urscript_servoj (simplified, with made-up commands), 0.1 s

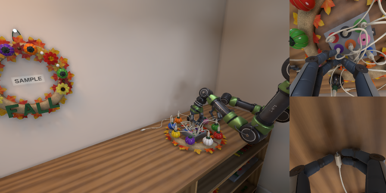R joints -19 16 87 -22 -66 -146, 614 -81 0, 4 0 -100, -98 21 -4, 17, tips 0 -18 129, 12 17 130, -12 17 130. L joints -2 14 106 -26 -100 -124, 557 227 85, 0 -17 -99, 48 86 -15, 0, tips 0 3 144, 12 -11 147, -12 1 144. Torso joints 613. Base. Camera -89 1071 630, 81 -50 -31, -53 -85 -3
right: servoj([-0.3281, 0.2735, 1.5129, -0.3849, -1.1473, -2.5545])
right: rq_move(220)
right: set_thumb([0.000, -0.018, 0.129])
right: set_index([0.012, 0.017, 0.130])
right: set_middle([-0.012, 0.017, 0.130])
left: servoj([-0.0369, 0.2423, 1.8463, -0.4564, -1.7381, -2.1659])
left: rq_move(255)
left: set_thumb([0.000, 0.003, 0.144])
left: set_index([0.012, -0.011, 0.147])
left: set_middle([-0.012, 0.001, 0.144])
set_torso([0.613])
set_base([0.000, 0.000, 0.0000])

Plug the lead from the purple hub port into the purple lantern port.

right: servoj([-0.3307, 0.2763, 1.5000, -0.3873, -1.1437, -2.5485])
right: rq_move(235)
right: set_thumb([0.000, -0.014, 0.129])
right: set_index([0.012, 0.012, 0.130])
right: set_middle([-0.012, 0.012, 0.130])
left: servoj([-0.0320, 0.2309, 1.8213, -0.4453, -1.7076, -2.1514])
left: set_thumb([0.000, -0.020, 0.129])
left: set_index([0.012, 0.012, 0.136])
left: set_middle([-0.012, 0.016, 0.136])
set_base([0.000, 0.000, -0.0002])
